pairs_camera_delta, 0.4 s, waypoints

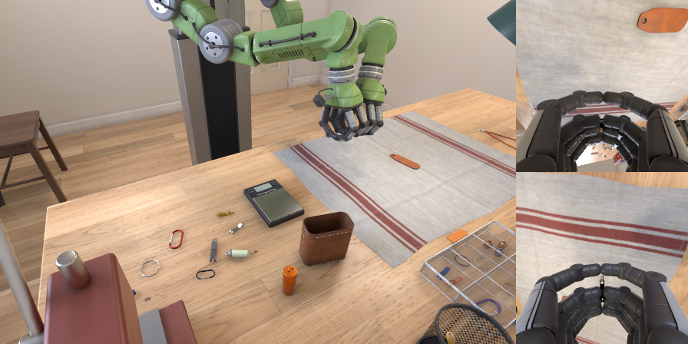R 223 -87 753, 16 87 46, -59 -29 76, 0, tips 18 -8 130, 18 6 130, -18 9 131, -18 -9 131. L 265 -98 781, -15 95 26, 59 30 -75, 0, tips 18 8 130, 18 -6 130, -18 -9 131, -18 9 131. Camera 454, -1 -81 -59

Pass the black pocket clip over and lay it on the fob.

R: position x=+0 y=+0 z=+0 grip=+12 thumb thumb_x=+0 thumb_y=-8 thumb_z=+0 index index_x=+0 index_y=+10 index_z=+0 middle middle_x=+0 middle_y=+6 middle_z=-1 ring ring_x=+0 ring_y=-6 ring_z=-1 | L: position x=+0 y=+0 z=+0 thumb thumb_x=+0 thumb_y=-1 thumb_z=-1 index index_x=+0 index_y=+3 index_z=-2 middle middle_x=+0 middle_y=+5 middle_z=-2 ring ring_x=+0 ring_y=-5 ring_z=-2
